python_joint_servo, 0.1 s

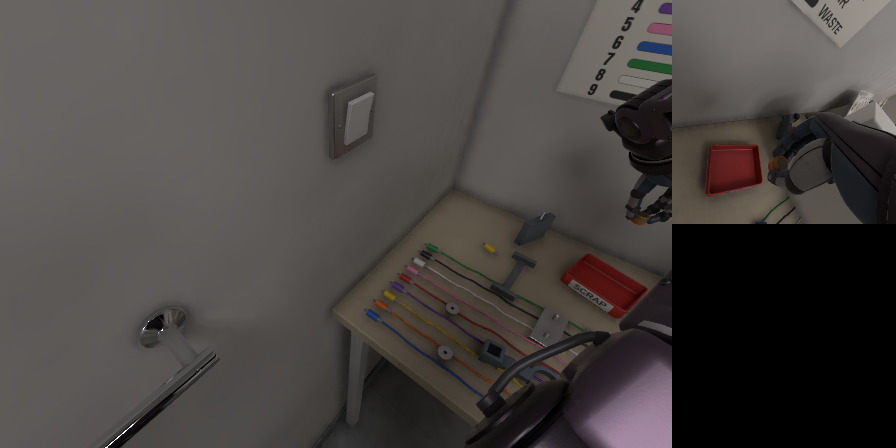R joints 5 122 -53 77 97 -65 105, 179 -700 215, 0 1 -100, -64 -77 0, 13, tips 13 26 105, 20 51 105, 5 53 105, -9 36 47, -19 35 43. Torso joints 645. Base. Head -33 43. Camera 119 -49 571, 61 -40 -68, -55 -84 0
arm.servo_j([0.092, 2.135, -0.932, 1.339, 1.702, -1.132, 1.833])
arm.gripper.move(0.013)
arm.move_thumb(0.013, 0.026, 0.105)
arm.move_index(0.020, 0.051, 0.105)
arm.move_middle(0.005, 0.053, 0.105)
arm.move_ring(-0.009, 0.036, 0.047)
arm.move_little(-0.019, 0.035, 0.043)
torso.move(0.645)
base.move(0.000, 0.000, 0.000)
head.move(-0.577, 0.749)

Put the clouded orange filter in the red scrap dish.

arm.servo_j([0.057, 2.000, -0.942, 1.224, 1.644, -1.069, 1.832])
arm.gripper.move(0.000)
arm.move_thumb(0.014, 0.037, 0.102)
arm.move_index(0.019, 0.046, 0.103)
arm.move_middle(0.005, 0.048, 0.103)
arm.move_little(-0.018, 0.035, 0.043)
head.move(-0.575, 0.750)
